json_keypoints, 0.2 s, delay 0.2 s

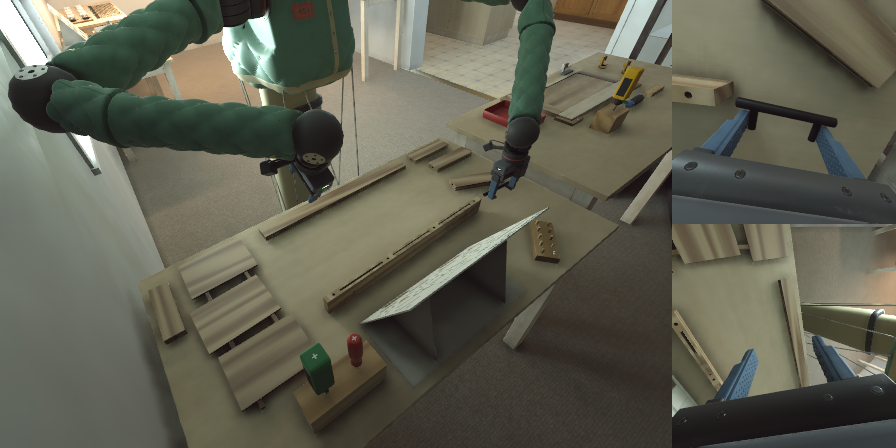R 597 -346 329, -56 7 -82, -83 -4 56, 70. L 726 301 61, 0 0 -100, 8 100 0, 86. Base. Camera 1155 -610 782, -62 38 -69, 57 82 -7
{"right": {"points": [663.8, -354.7, 428.3, 633.7, -344.3, 304.3, 559.4, -347.5, 354.4]}, "left": {"points": [726.7, 301.2, 180.9, 730.5, 354.0, 61.0, 722.2, 248.7, 60.9]}, "base": [0.0, 0.0, 0.000]}

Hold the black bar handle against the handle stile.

{"right": {"points": [734.1, -425.0, 419.0, 724.3, -405.4, 292.8, 643.0, -409.0, 330.3]}, "left": {"points": [726.9, 301.5, 183.7, 730.2, 349.1, 63.7, 722.6, 253.9, 63.7]}}
